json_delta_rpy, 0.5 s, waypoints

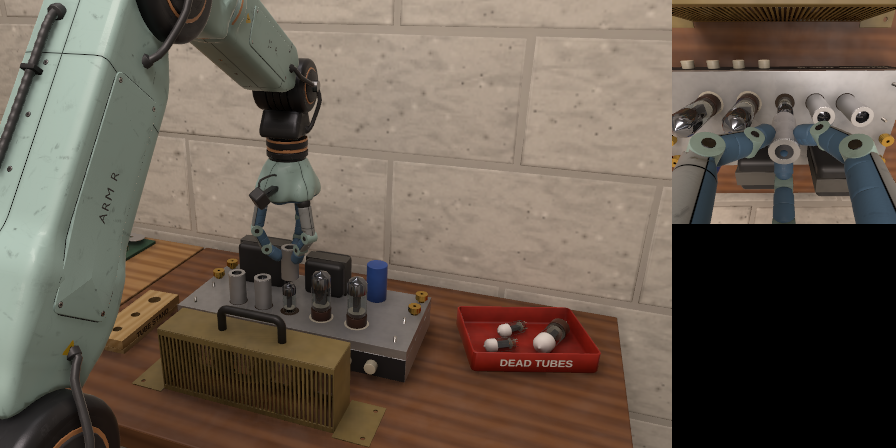R 504 40 1040, 0 1 -100, 49 87 1, 19, tips 0 -17 145, 15 9 146, -16 9 146. Base. Camera -232 -325 1408, 87 34 -37, 37 -93 0

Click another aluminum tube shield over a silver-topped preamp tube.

{"arm": {"position": {"x": -1.1, "y": 2.1, "z": -33.4}, "rotation": {"roll": 0.1, "pitch": -0.2, "yaw": -0.1}, "grip": 0.26, "thumb": {"thumb_x": 0.0, "thumb_y": 35.2, "thumb_z": -27.1}, "index": {"index_x": -40.7, "index_y": -26.4, "index_z": -44.1}, "middle": {"middle_x": 44.2, "middle_y": -24.0, "middle_z": -46.1}}, "base": {"forward": 0.0, "left": -0.1, "turn_left": 0.0}}
